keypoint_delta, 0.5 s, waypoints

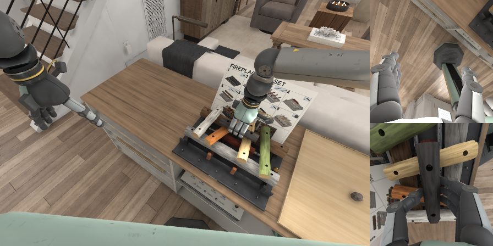R 231 558 395, -2 100 -3, -58 -4 -82, 28, tips 0 -23 144, 23 23 147, 0 23 147, -23 23 146. L -315 351 274, 0 100 0, 100 0 -8, 126, tips 0 76 145, 23 -74 147, 0 -74 147, -23 -74 147. Base. Camera 733, 0 80 60, 100 0 0

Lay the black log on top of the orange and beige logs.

R500514500492498488509500512t500528488i500482495m500482494r500482494 L500500500501499500501499500 B500500500
